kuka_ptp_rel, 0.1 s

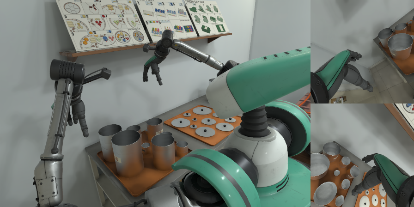R joints 127 23 -78 71 -99 97 -132, 567 -72 435, 0 0 -100, 100 0 0, 96, tips 15 -12 123, 23 106 124, 6 106 125, -10 40 66, -21 39 60. L joints 98 69 -40 106 82 -108 30, 445 340 395, 0 0 -100, -100 0 0, 96, tips 15 12 123, 21 -106 124, 4 -106 125, -13 -107 122, -28 -104 102. Torso joints 238. Base. Camera -121 466 664, 73 -58 -37, -64 -76 -7

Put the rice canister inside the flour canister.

R: PTP_REL {A1 -0.01, A2 0.20, A3 0.04, A4 0.18, A5 0.03, A6 0.00, A7 0.01}
L: PTP_REL {A1 0.10, A2 -0.13, A3 -0.02, A4 0.08, A5 -0.04, A6 -0.12, A7 0.14}
